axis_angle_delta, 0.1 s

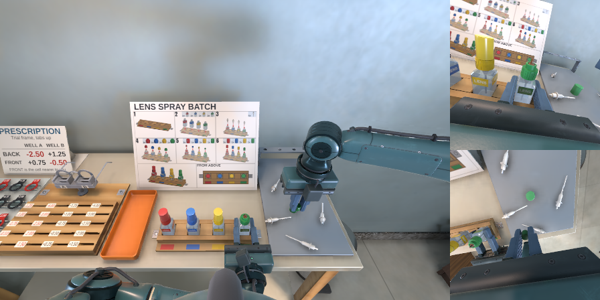R 416 -188 919, -2 0 -100, 1 -100 0, 13. L 406 -52 849, 100 2 -7, 2 -100 0, 31. Base. Head 0 40. Camera 114 0 1361, 76 0 -64, 0 -100 0

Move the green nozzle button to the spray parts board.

right position: 0.1 -0.7 -5.3; rotation: -0.63 -0.76 -0.13 0.2; gripper: 0.7
left position: 0.0 0.0 0.0; gripper: 2.3
base: 0.0 0.0 0.0
head: -0.1 0.0
